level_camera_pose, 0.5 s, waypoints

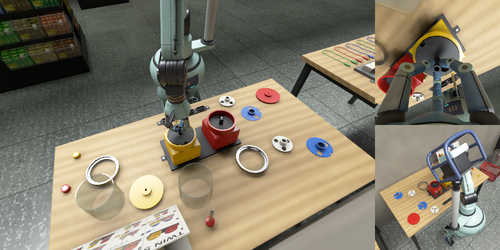R -47 550 457, 2 100 -3, -69 3 72, 12, tips 0 -15 146, 12 6 146, -13 6 145. Base. Camera 718, -2 76 65, 100 3 0
R488638364502600497431503572012t500500500i500500500m500500500 B500500500

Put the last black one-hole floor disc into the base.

R488640364502600497431503572000t500512495i491491494m510492494
